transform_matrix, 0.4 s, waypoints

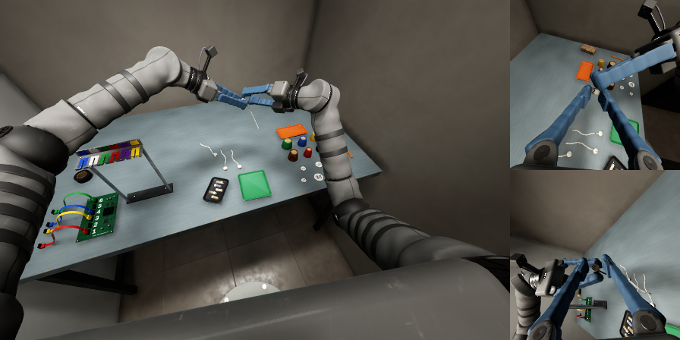R 687 -89 284, 67 69 -28, 24 -55 -80, 27. L 685 -60 265, 19 -79 -58, -97 -24 2, 15. Camera 95 -12 620, 62 -10 -78, -16 -99 0
right matrix: 0.707 0.235 0.666 0.687 -0.467 -0.552 0.691 -0.089 0.531 -0.800 -0.281 0.284; gripper: 0.027
left matrix: 0.158 -0.970 0.187 0.685 -0.563 -0.244 -0.790 -0.060 0.811 0.019 -0.585 0.265; gripper: 0.015

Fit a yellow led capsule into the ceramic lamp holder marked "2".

right matrix: 0.694 0.394 0.603 0.614 -0.240 -0.662 0.710 -0.087 0.679 -0.637 -0.365 0.262; gripper: 0.016
left matrix: 0.039 -0.993 0.115 0.673 -0.607 -0.115 -0.786 -0.032 0.794 -0.039 -0.607 0.260; gripper: 0.000
